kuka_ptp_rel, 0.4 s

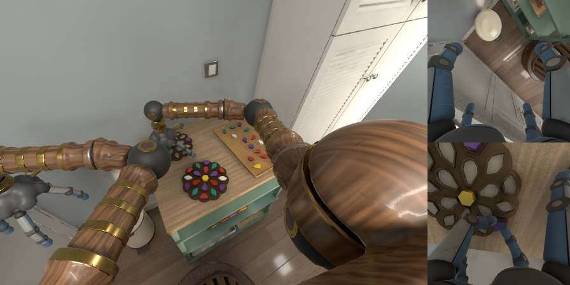R joints 37 76 -92 95 75 -89 -84, 707 -135 31, 0 0 -100, -80 60 0, 18, tips 0 -19 179, 139 0 164, 0 19 179, -138 0 163. L joints -45 79 87 116 -81 -97 20, 604 328 119, 0 0 -100, 0 -100 0, 195, tips 0 110 179, 110 0 179, 0 -110 179, -110 0 179. Torso joints 344. Base. Head -32 46. Camera 107 -44 709, 59 -37 -72, -53 -85 0

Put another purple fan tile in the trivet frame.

R: PTP_REL {A1 0.02, A2 -0.12, A3 -0.09, A4 0.05, A5 -0.12, A6 0.06, A7 0.05}
R: GRIP(16.4)
R: SET_thumb({thumb_x 0.0, thumb_y -2.3, thumb_z 0.0})
R: SET_index({index_x -2.2, index_y 0.0, index_z 2.8})
R: SET_middle({middle_x 0.0, middle_y 1.1, middle_z 0.1})
